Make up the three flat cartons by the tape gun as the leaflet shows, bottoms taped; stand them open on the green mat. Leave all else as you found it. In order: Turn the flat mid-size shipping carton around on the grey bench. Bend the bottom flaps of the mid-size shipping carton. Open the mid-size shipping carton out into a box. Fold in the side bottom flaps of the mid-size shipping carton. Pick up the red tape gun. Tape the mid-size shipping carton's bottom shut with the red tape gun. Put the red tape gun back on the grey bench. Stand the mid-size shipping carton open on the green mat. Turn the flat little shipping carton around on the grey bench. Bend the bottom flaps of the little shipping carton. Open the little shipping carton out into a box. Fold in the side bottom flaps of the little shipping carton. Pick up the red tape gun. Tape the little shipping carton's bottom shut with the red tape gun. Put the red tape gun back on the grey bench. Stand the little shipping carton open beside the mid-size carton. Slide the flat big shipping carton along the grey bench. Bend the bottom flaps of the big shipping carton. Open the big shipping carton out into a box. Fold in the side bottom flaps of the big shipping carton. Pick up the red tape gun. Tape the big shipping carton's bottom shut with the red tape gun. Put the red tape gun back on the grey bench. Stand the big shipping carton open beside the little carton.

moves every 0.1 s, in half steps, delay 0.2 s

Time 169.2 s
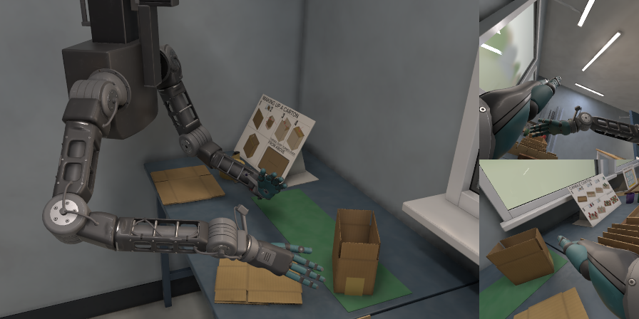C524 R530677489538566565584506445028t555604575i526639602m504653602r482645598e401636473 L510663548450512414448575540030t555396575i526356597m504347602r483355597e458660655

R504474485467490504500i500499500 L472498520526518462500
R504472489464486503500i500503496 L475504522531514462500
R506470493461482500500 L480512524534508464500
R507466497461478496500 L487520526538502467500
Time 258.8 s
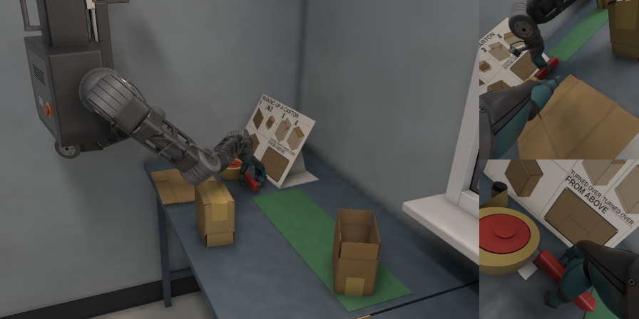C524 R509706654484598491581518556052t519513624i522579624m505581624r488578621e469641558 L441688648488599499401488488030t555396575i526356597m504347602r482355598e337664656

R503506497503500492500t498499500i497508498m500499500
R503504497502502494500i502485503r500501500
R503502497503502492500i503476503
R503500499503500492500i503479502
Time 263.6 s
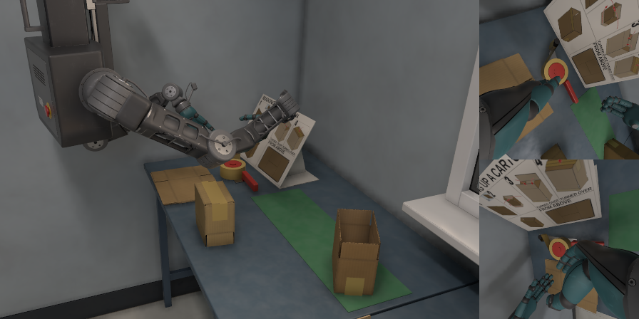C524 R505645654412513546526594524054t515513624i521581625m504582625r488582621e481628557 L471653660562522424482411459030t555396575i526356597m504347602r482355598e357661669

R512448472476532519500 L517442570463474521500
R509466480485522512500 L511462545476484513500
R503490492494508504500
R498500499 L500500500
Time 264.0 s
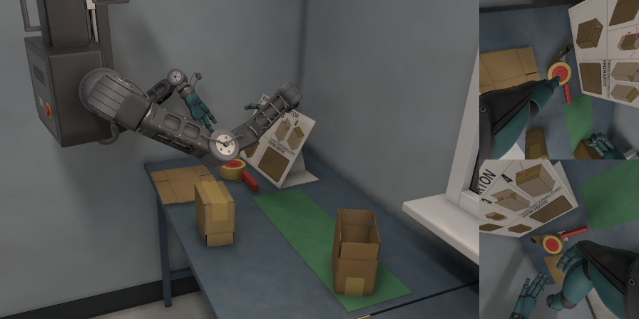C524 R509633649423511563514599500054t515513624i521581625m504582625r488582621e484626552 L476641674574511434502401485030t555396575i526356597m504347602r482355598e366656675

hold
B499500499
B497500493
B492502481
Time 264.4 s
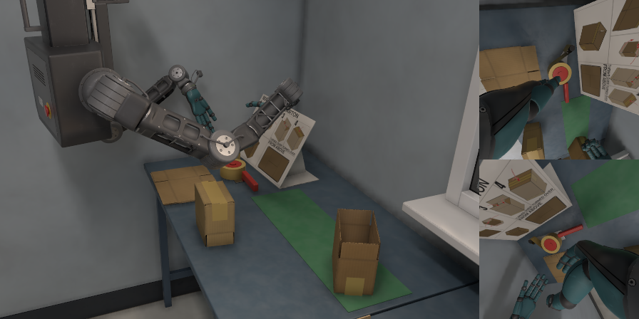C524 R509632648425511566512599497054t515513624i521581625m504582625r488582621e484626551 L476639676576510436504401489030t555396575i526356597m504347602r482355598e368656676

B486503467
B480504454
B475504443
B471503434
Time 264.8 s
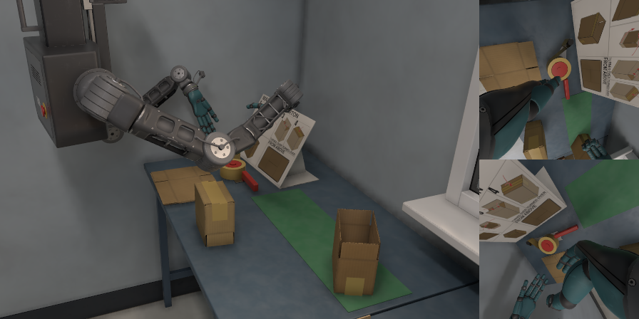C524 R509632640429511569512599497054t515513624i521581625m504582625r488582621e479626544 L478639670572510432503401489030t555396575i526356597m504347602r482355598e370656675

B469502428
B467501425
B466499424
B467497426
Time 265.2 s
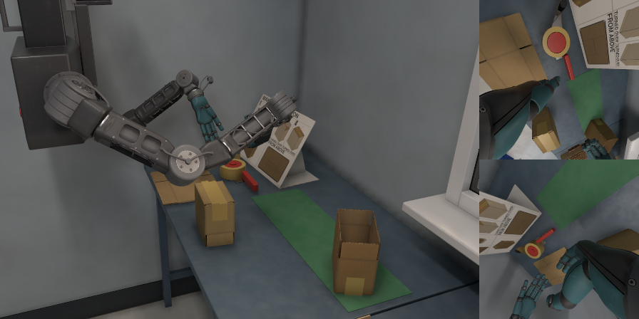C524 R506632608443511581511599495054t515513624i521581625m504582625r488582621e459626520 L481639643558510419501401488030t555396575i526356597m504347602r482355598e376656669

B470496430
B474495438
B479494448
B484495460
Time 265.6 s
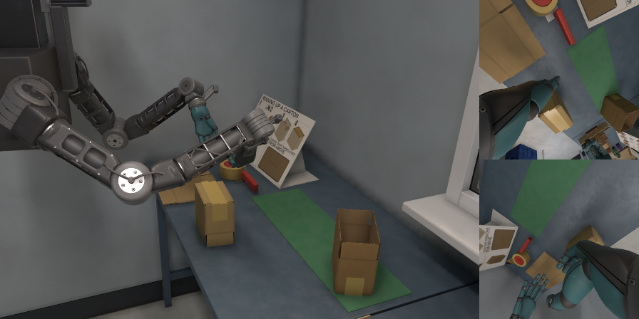C524 R495632570462511592510599492054t515513624i521581625m504582625r488582621e430626495 L479640610539510409499401488030t555396575i526356597m504347602r482355598e382656658

B489497472
B494498486
hold
hold
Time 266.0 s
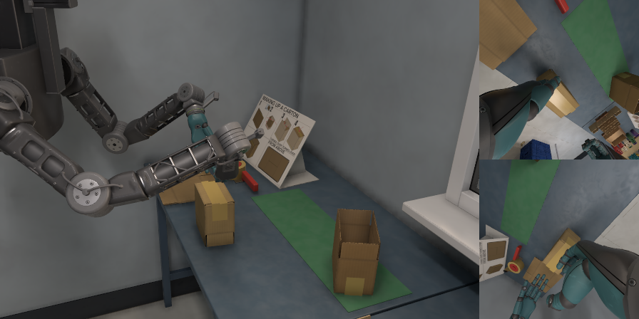C524 R486632548474511596509599491054t515513624i521581625m504582625r488582621e412626482 L475640590527510404497401489030t555396575i526356597m504347602r482355598e385656650

hold
hold
hold
hold
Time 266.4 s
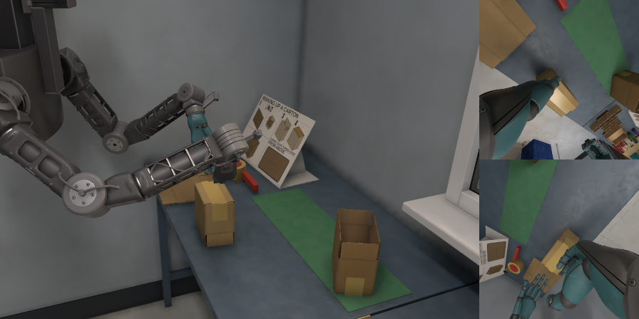C524 R486632548474511596509599491054t515513624i521581625m504582625r488582621e411626481 L475639589527510404497401488030t555396575i526356597m504347602r482355598e385656649

hold
Rt501500500i500501500
Rt521511500i501512500m500507502r500502500
Rt546533491i503532493m500523503r499515501
Rt551555474i504549481m500553490r497534496
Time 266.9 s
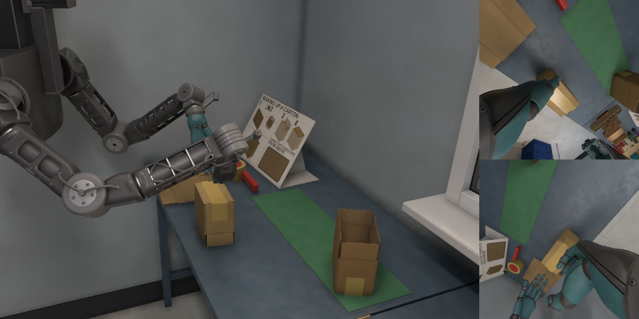C524 R486632547474511596509599491054t517513624i521582625m504582625r488582621e411626481 L475639589527510404497401489030t555396575i526356597m504347602r482355598e385656649

Rt528567459i504544476m500557479r496549484
Rt495560458i503523484m500541477r496539481
Rt484536474i501509492
Rt490513491i501506494m500507493r499510491
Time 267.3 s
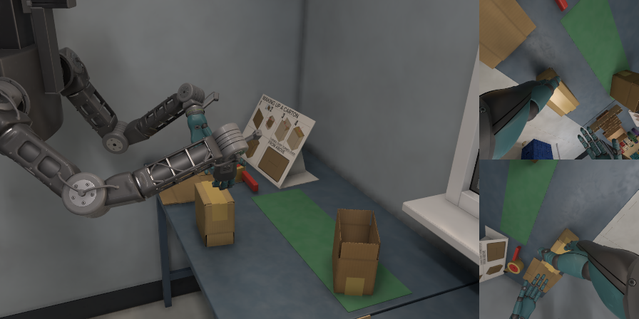C524 R486632547474511596509599491045t575579591i525636605m504642613r484627612e411626481 L475639589527510404497401489030t555396575i526356597m504347602r482355598e385656649

Rt492504499r500506494
R500512502r500505495 L500508500
R500546506500498500500t496502499 L499532502
R499578513 L497556503500498500500
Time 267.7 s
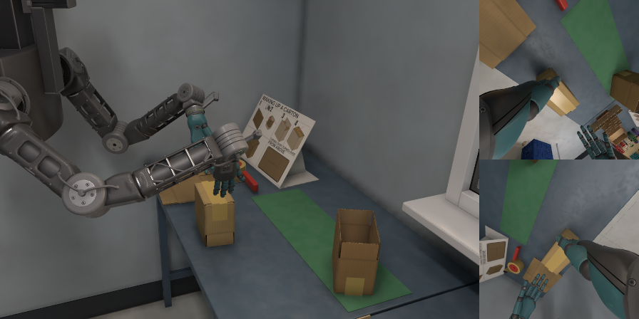C524 R486632547474511596509599491031t558602575i527643597m504653602r483643599e411626481 L475640589527510404497401489030t555396575i526356597m504347602r482355598e385656649

R498592515500498500500 L495566503500496502500
R498590517498498500500 L498566500
R498576525494498501500 L505558488503498505500
R496560534490500500500 L510546475508498508500e508496506
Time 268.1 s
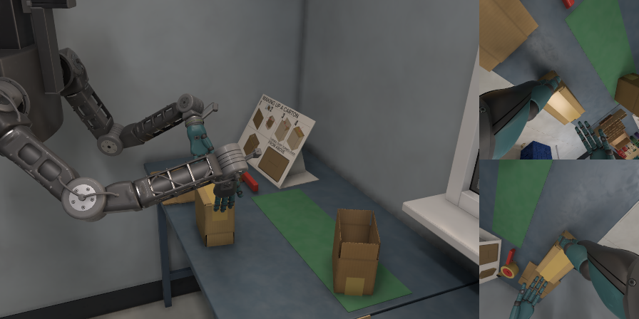C524 R486648550473511596509599491030t555604574i527644597m504653602r483644598e409630483 L474651590528511405498401488030t555396575i526356597m504347602r482355598e380658649

R495538536490500500500 L513530468508498506500e522488513
R494522534490500500500 L514520472507500504500e522490505
R495508528 L510508475503500503500e518494491
R495500520 L507502478
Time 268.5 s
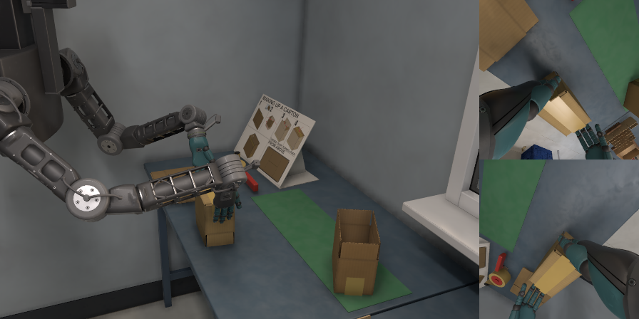C524 R485659557472516595508599485030t555604574i527644597m504653602r483644598e409633488 L476660585528516405502401484030t555396575i526356597m504347602r482355598e380658650

R496500509
Lr500499499
R497500505502500501500 Lm500503503
Rm501498503 Lr500500499
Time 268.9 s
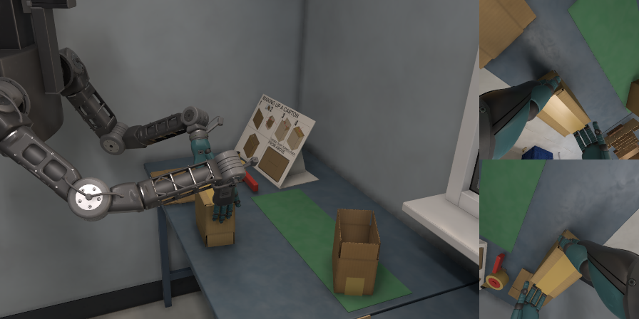C524 R484660560472519594508598483031t555604574i527645596m504655600r483644598e409633489 L477661582528518406504402482031t555396575i526356597m504345600r482354596e383657649

R497498503504500499500 L497498497499500496500m500503504r500501501
R490490502505500495500i500498501m500498502 L494488493500500492500
R485484499507500488500m500497503 L490482492501500485500m501504505r500501500
R483482498511504479500m500496504 L489480490501504477500r500502501
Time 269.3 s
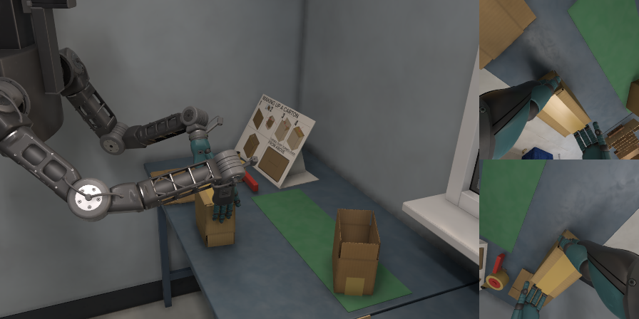C524 R484660560472519594509598483031t555604574i527645595m505656600r483644597e409633489 L477661582528519406502402481031t555396575i526356597m504345600r482354597e383657649

R481484497516506471500i499498502m499497503 L491484490501510469500r500501500
R478488495517508469500m499496504 L494486491500512465500m501504505r500500499
R480492495517508469500m499497502 L496490491499512461500m501505505r500500499
R481498497519508468500m499495504 L494496491499514461500r500500498
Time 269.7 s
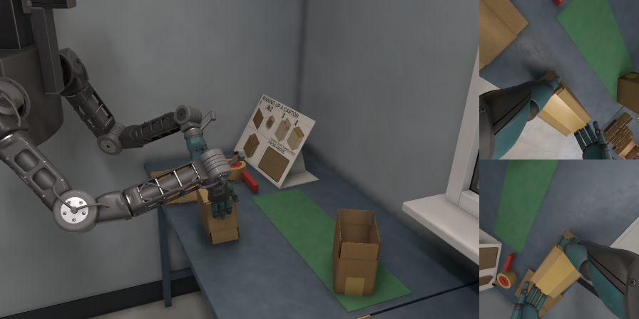C524 R481656558479519596526596487030t556604574i527643596m505655600r483644598e402638483 L475657581527517405485404478031t555396575i526356597m504345600r482355598e380658651

R479506499518508467500m499497502 L492504494499514461500m502505506r500499497
R478514501517506467500i500499502m499496503 L492510494496512460500m502506507r500499496
R478516503514506466500m498498500 L492514494496512460500
R478520503514506466500m498497501 L493518496497514462500i500500499r500498495
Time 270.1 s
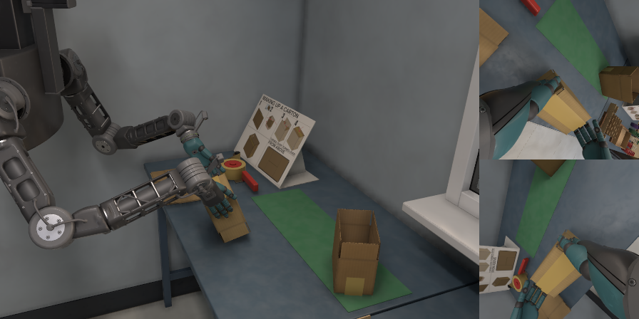C524 R478657556490515598548587492030t556604574i526643596m505655601r483644598e390645477 L474657581522514403458412478031t555396575i526356597m504344599r482354597e374659654

R481524505514504466500m499499499 L493522498497514462500i500501500m502508509r501500500
R481530505512504466500m499498500 L495528497495514462500m502509510r500500501
R483534506512504464500i500497504m500497502 L496534499495516462500i500500501m502510510
R485538508510504465500e448522513 L498536499494516460500m502510511r500502504
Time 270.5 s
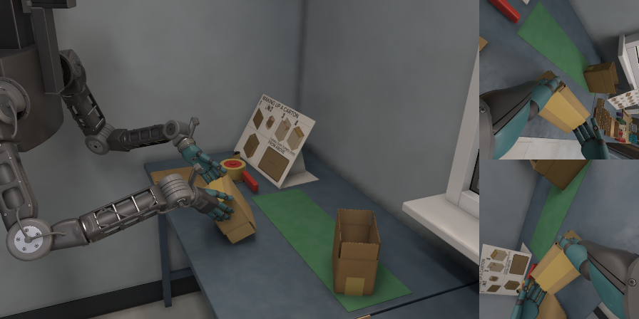C524 R475661555498511599569572493032t556604574i527645595m504656597r483645597e377652475 L472662581517510402435427481031t555396575i526356596m504344599r482353593e366660657

R488542509510502465500i499496506m500496505r499499502e455520517 L498538499494516460500m502510511
R490546509510500465500i499496505e461522526 L500544498495514462500
R492550508507500463500m500496506e468524537 L499548496495514462500i500500499m502511512
R496556509507498463500i500496505m500495507 L500552494494512460500m501512512
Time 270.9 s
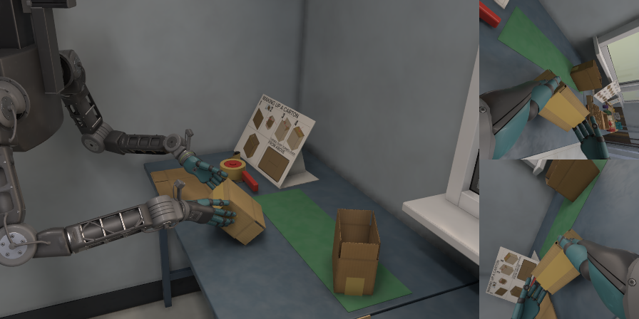C524 R473669555505506600585551492032t556604574i527646594m504656596r483646596e365656476 L472670582510506401416447489031t555396575i526356597m504344599r482354596e362660661

R500560506505494464500 L500556494494510460500i501500500m501512512
R501558506505490462500i500496505m500495507 L502558491495510462500i500500501m501512512
R500554508504490466500m500494508r500498502 L501554489493510465500m501511512e509514430
R499546511503492479500i499496505e518506541 L500544490494508477500
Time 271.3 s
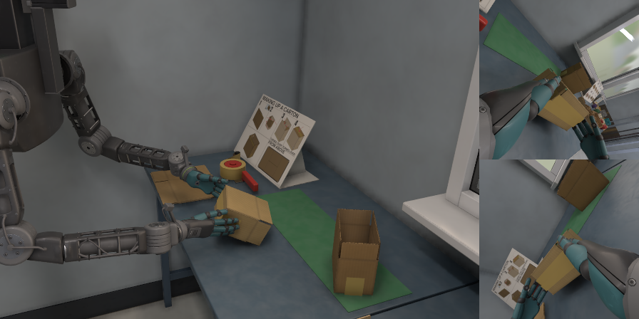C524 R473681554508503600596526492032t556604574i527645595m504656597r482646597e359661485 L472682583506504400404472493030t555396575i527356596m505346601r483355597e360662656

R499538511r500498501e521498511 L498532490i500499498m500512512
R499526504i499495505r500499501e520496499 L498522490
R499514502503492503500i500495505m499494508 L499512496497508503500m499512512
R500500498502492510500m499493509r500499501 L501500504498508509500i500499498
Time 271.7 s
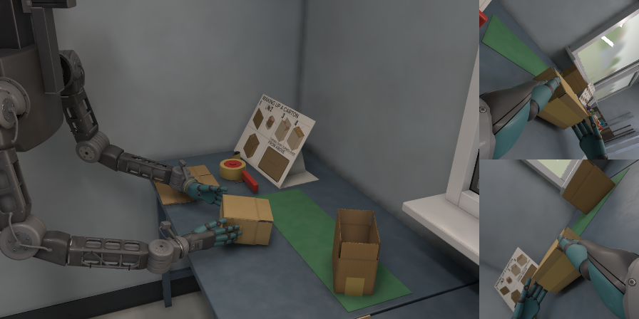C524 R473690553507502600599513492031t556604574i526645596m505656598r482645597e361663495 L473691584506502400401485494030t555396575i527357598m505346602r483355598e361664646

R502488493502494518500i500495504m499492510r501500500e508494475 L504486509499508515500i500499498
R507476488500498525500i500497503m498493508r500501499e508488457 L507474511499504523500m500509508
R509468487498500532500i501498501m498494507e510482440 L511466512501500531500m500508507
R511462485498504535500i501502498e515474426 L516460513502496534500
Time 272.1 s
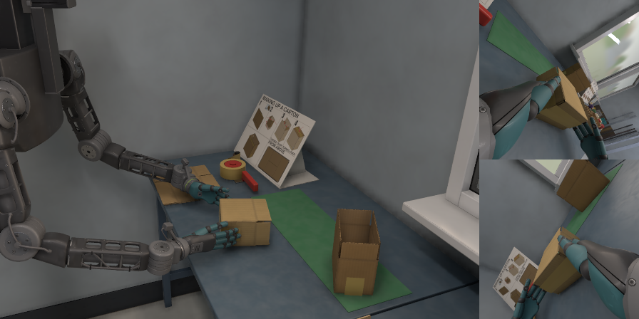C524 R474690551507501600597522493027t556604574i526640600m505652604r482644598e361663492 L474690586505502400403477495026t555396575i526359600m504352608r483355598e362663649

R511460485499506537500i500504497m500498501e520466421 L527454518504492534500m500503502
R504458483497504538500i500504496m501502497e524460424 L541446525511486528500m500491492
R497456480498500542500m501504496e523460435 L553438524518484524500m500488489e550462545
R491454480499498548500m501507493 L554428509525486525500e555472515
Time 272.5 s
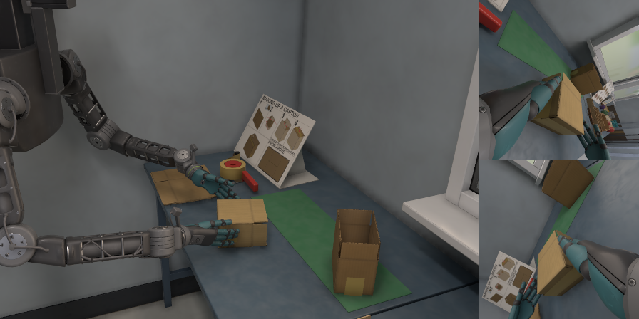C524 R476682549509505599588546490025t556604574i527643598m503646610r482645597e364657478 L478682589509506401411455489022t555396575i526359600m504359613r483355598e367658664

R486454477500498551500 L544422485528490528500m500496496
R485456475498500550500m500503496 L520420456527498533500
R486456477498500548500m500501499 L492426436524504537500m500500499
R487458481499498546500m500500499 L467436432515506544500m500498498
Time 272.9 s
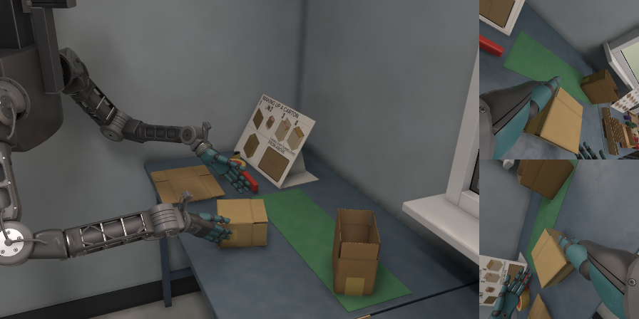C524 R473672544506508599568573490029t556604574i527643597m505653603r482645597e369649465 L488667589515526405423443473028t555396575i526359600m504346602r483355598e379651669

R489460480500498543500 L452448438504506549500
R489464482499498537500m500501498 L444460456492500551500m500498498
R490466484500498533500m500503497 L445470479483494549500m500498497
R489470488499498531500m500503497 L447480501479490547500
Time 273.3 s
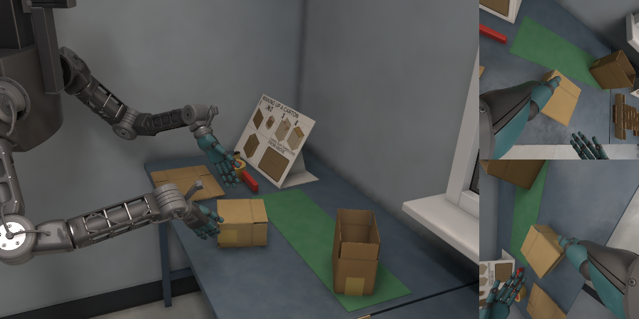C524 R471663540503510599540591489028t556604574i527643597m505651605r482645597e374642459 L481655576501536407444423470029t555396575i526359600m504346602r483355598e392647662

R491474488501498529500m500502497 L450486516474488546500m500500499
R493476487500498527500m500501498 L457490525472486544500m500502502
R495480489499498523500 L464494528472486538500
R497488495m500501498 L480496517483492521500
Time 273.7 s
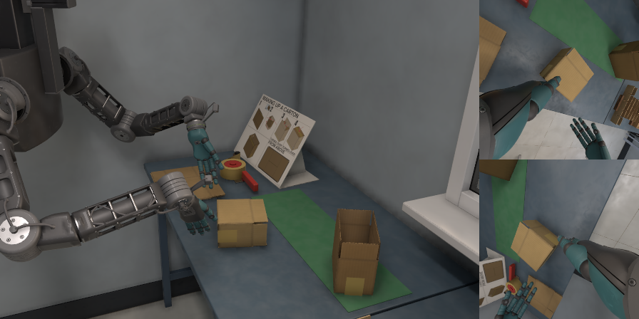C524 R469657537500510599519598490029t556604574i527643597m505653603r482645597e379638457 L470650576500520402476405480029t555396575i526359600m504346601r482355598e391648660

Rm500502497
L500500500500500500500
Rm500503496
L500500500
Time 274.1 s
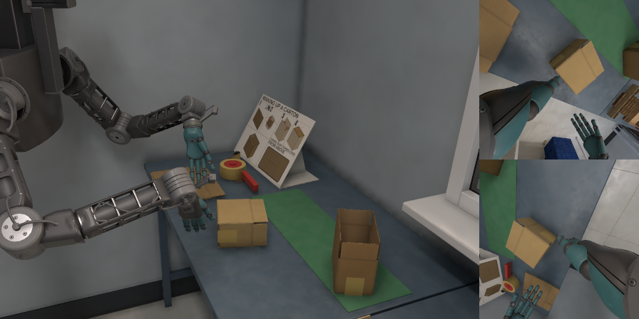C524 R468655536498511599512599489028t556604574i527643597m505651605r482645597e382636457 L466648579504510401490401490028t555396575i526359600m504347602r483355598e386651662

B502501500
B510504499
B523509497
B537515495
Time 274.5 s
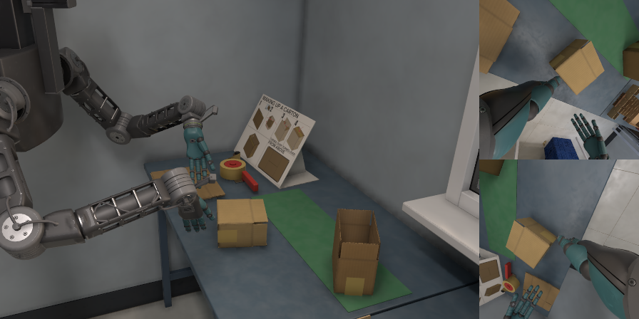C524 R468655536498511599512599489028t556604574i527643597m505651605r482645597e382636457 L467649579504511401490401489028t555396575i526359600m504347602r483355598e386651662

B548519494
B553522493
B554523493
B550521494
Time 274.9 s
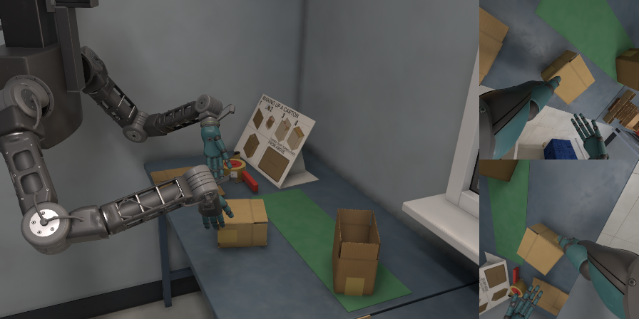C524 R484655541500511599512599489028t556604574i527643597m505651605r482645597e394636462 L484648584503510401489401489028t555396575i526359600m504347602r483355598e401651666

B542518495
B529513496
B515506497
hold
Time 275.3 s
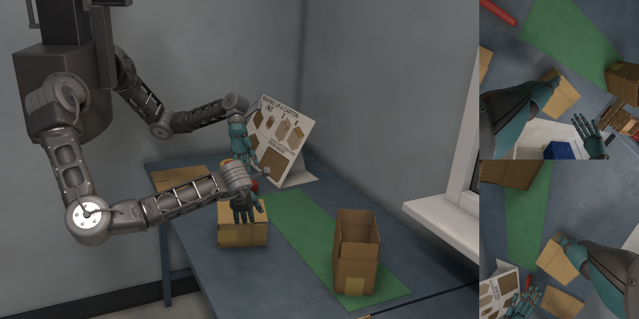C524 R505655547501511599512599489028t556604574i527643597m505651605r482645597e414636470 L505648590501511401489401489028t555396575i526359600m504347602r483355598e424651674

hold
hold
hold
hold
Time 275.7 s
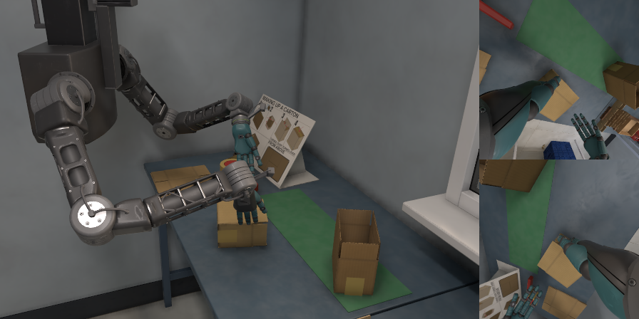C524 R506655546502511599512599489028t556604574i527643597m505651605r482645597e417636471 L506649590500510401489401490028t555396575i526359600m504347602r483355598e428651675

hold
hold
hold
R498522501500496500500 L493536498500496500500
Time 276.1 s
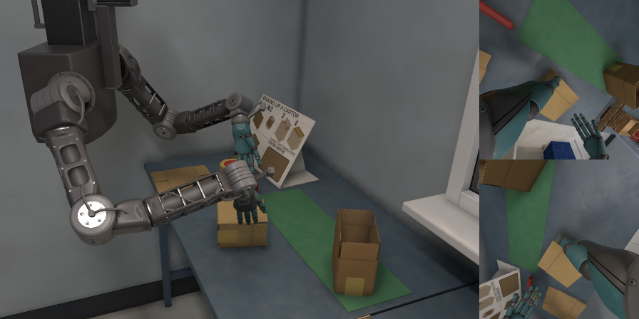C524 R506655547502511599512599489028t556604574i527643597m505651605r482645597e417636471 L506648590500511401489401490028t555396575i526359600m504347602r483355598e428651675

R498544501500492500500 L486572494500492500500
R495556504500492500500 L478588490500492500500
R496554507498492501500 L482582487500492500500
R497550520494496500500 L490570478506492500500
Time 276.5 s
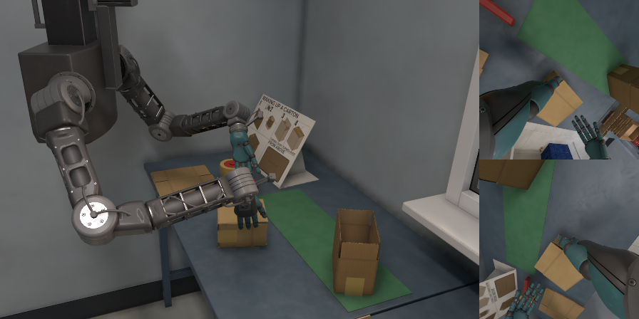C524 R505661547498511599512599490028t556604574i527643597m505651605r482645597e417637472 L504658589504510401490401489028t555396575i526359600m504347602r483355598e424653675

R498544530489498499500 L496556470511494501500
R499532534489500499500 L500536465511498501500
R500520529 L503520468
R499510525 L503508474
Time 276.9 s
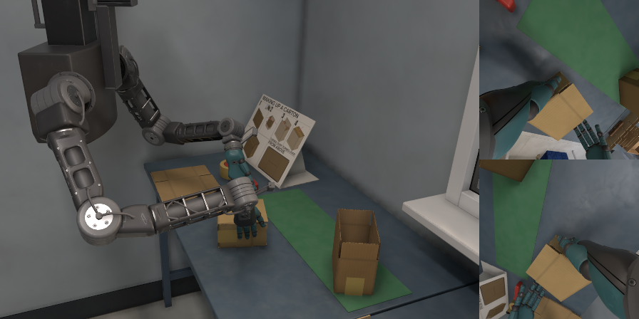C524 R505671552495516599513598485028t556604574i527643597m505651605r482645597e418640475 L502672584508515401491402484028t555396575i526359600m504347602r483355598e418657673

R498504521498500501500 L500504479502500499500
R498500515
Rm500501498 L499500490i501498497
Li501498497
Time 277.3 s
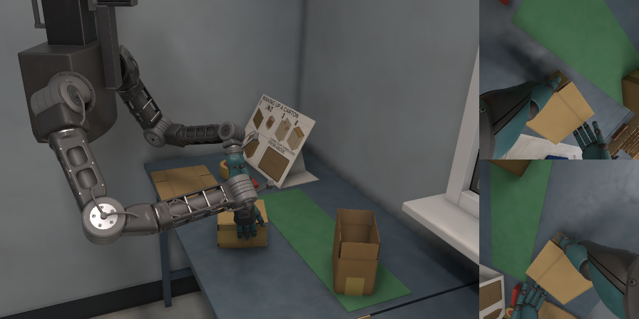C524 R505673556495519598513598482030t556604574i527643597m504654602r482645597e419641478 L503674580508519402490402481030t555396575i526358599m504345600r482355598e420657669

Li501498497m501502503
R497496503505500496500 L496498495495500497500i501498496r500500499
R485486500508502485500m500500499 L489486497492504486500i501498496m501503504
R474474497513502473500m500500498 L479472500488508472500i501498496m500504504
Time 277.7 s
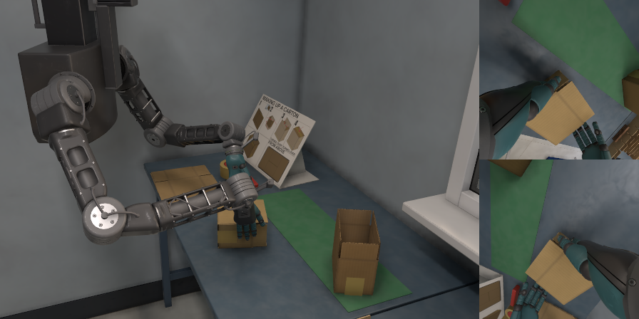C524 R505673556496519598513597481030t556604574i527643596m504654601r482645597e419641478 L503674579508519402490403480030t555396575i526357598m504345600r482355597e421657669

R467468495516502468500m500499499 L474466503486510467500i501498496m500504505r500500501
R469466494517502466500i500500501m500500498 L476466505486510465500i501498496m500505506r500500501
R476470495515502466500m500500497 L483470505486510465500i501497495
R478476496513500465500i500499502 L487476504486510465500i501497494m500506507
